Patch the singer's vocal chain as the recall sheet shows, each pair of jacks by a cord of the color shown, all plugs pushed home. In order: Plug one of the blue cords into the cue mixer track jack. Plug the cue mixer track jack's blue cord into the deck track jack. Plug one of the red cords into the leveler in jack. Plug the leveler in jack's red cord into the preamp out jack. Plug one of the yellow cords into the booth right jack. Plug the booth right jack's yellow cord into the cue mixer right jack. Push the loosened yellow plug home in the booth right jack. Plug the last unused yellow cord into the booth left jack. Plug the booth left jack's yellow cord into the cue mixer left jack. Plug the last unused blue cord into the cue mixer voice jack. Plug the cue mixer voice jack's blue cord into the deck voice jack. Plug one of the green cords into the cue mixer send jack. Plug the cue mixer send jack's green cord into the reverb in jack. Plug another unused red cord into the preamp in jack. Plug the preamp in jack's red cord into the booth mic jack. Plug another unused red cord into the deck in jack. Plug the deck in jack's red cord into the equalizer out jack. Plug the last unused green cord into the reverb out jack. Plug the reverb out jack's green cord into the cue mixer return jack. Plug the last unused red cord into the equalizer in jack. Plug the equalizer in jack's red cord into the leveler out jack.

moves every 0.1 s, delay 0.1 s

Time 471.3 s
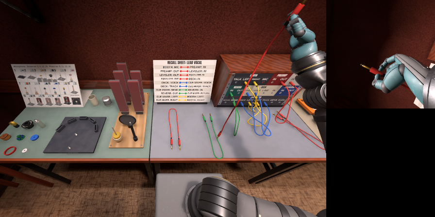C549 R575519339428440535544500590002t517528590i517547591m506538553e598594236 E500549

hold
hold
hold
hold
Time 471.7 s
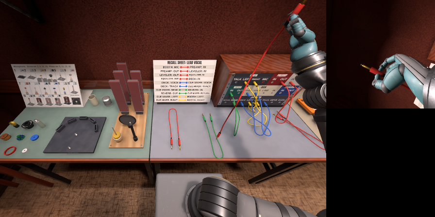C549 R575519339428440535544500590002t517528590i517547591m506538553e598594236 E500549

hold
hold
hold
Rt501510495i500490494
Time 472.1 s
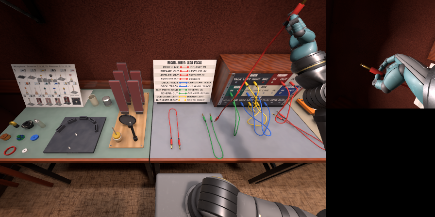C549 R575519339428440535544500590002t517528590i517547591m506538553e598594236 E500549

hold
hold
hold
hold
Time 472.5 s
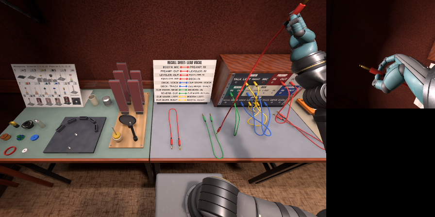C549 R575519339428440535544500590002t517528590i519547591m506538553e598594236 E500549

hold
hold
hold
hold
